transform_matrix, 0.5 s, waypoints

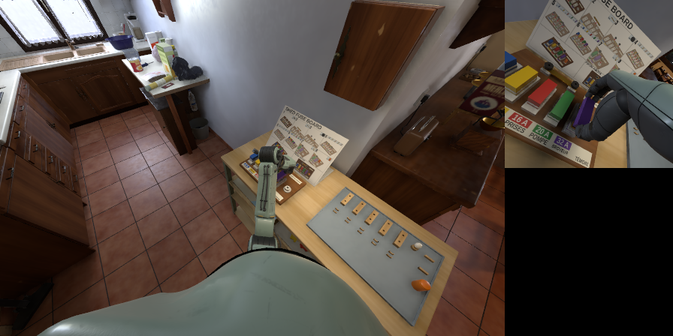R 673 57 923, 0 0 -100, 84 -54 0, 69, tips 20 14 149, 31 102 150, 8 103 150, -14 52 68. Base. Camera 104 25 1614, 62 21 -76, 32 -95 0
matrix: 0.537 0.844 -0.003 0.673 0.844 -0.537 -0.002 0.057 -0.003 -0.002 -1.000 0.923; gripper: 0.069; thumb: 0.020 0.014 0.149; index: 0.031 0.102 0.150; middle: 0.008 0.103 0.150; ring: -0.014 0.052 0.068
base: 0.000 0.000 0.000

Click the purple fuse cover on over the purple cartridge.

matrix: 0.536 0.844 -0.002 0.672 0.844 -0.536 -0.002 0.059 -0.003 0.000 -1.000 0.909; gripper: 0.054; thumb: 0.022 0.040 0.145; index: 0.030 0.084 0.148; middle: 0.007 0.093 0.148
